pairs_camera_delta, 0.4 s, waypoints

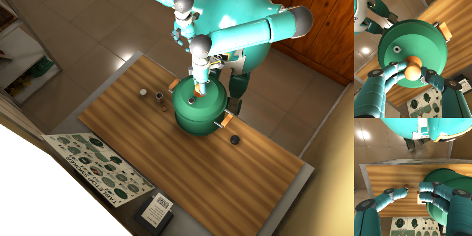R 35 -294 1149, 6 43 90, 79 53 -31, 22, tips 0 -20 130, 12 18 130, -12 19 131. L 90 -119 1060, 7 43 90, 16 89 -43, 24, tips 0 22 144, 12 -18 146, -12 -21 146. Base. Camera 2087, -6 -42 -90

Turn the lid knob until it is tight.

R: position x=+0 y=+0 z=+0 rotation rx=-0.2 ry=-0.3 rz=+0.1 grip=-1 thumb thumb_x=+0 thumb_y=+0 thumb_z=+0 index index_x=+0 index_y=+0 index_z=+0 middle middle_x=+0 middle_y=+0 middle_z=+0 | L: position x=-3 y=+4 z=+5 rotation rx=+2.7 ry=+18.1 rz=+38.2 grip=-14 thumb thumb_x=+0 thumb_y=-33 thumb_z=-17 index index_x=+0 index_y=+26 index_z=-11 middle middle_x=+0 middle_y=+28 middle_z=-12 | base forward=+0 left=+0 turn_left=+0.0
